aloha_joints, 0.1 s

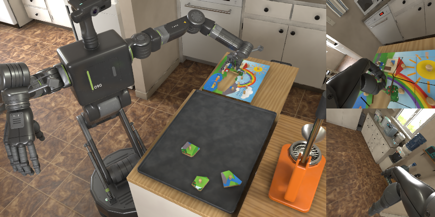R joints 124 46 -79 74 -106 104 -136, 529 -349 460, 0 0 -100, 92 -39 0, 96, tips 15 -12 123, 21 106 124, 4 106 125, -13 107 122, -28 104 102. L joints 76 98 -106 66 75 -88 134, 94 777 11, -4 1 -100, 95 -31 -5, 4, tips 15 -35 124, 24 -52 126, 6 -56 126, -10 -42 57, -22 -41 52. Torso joints 297. Base. Camera 1195 -278 1102, -66 32 -68, 51 86 -8
[1.332, 1.717, -1.853, 1.157, 1.309, -1.539, 2.341, 0.04, 0.015, -0.035, 0.124, 0.024, -0.052, 0.126, 0.006, -0.056, 0.126, -0.010, -0.042, 0.057, -0.022, -0.041, 0.052, 2.165, 0.804, -1.387, 1.293, -1.859, 1.810, -2.375, 1.00, 0.015, -0.012, 0.123, 0.021, 0.106, 0.124, 0.004, 0.106, 0.125, -0.013, 0.107, 0.122, -0.028, 0.104, 0.102, 0.297, 0.000, 0.000, 0.000]

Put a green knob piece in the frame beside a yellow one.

[1.326, 1.710, -1.865, 1.146, 1.318, -1.524, 2.341, 0.00, 0.016, -0.042, 0.122, 0.023, -0.049, 0.125, 0.006, -0.052, 0.124, -0.010, -0.042, 0.057, -0.021, -0.040, 0.052, 2.165, 0.804, -1.387, 1.293, -1.859, 1.810, -2.375, 1.00, 0.015, -0.012, 0.123, 0.021, 0.106, 0.124, 0.004, 0.106, 0.125, -0.013, 0.107, 0.122, -0.028, 0.104, 0.102, 0.297, 0.000, 0.000, 0.000]
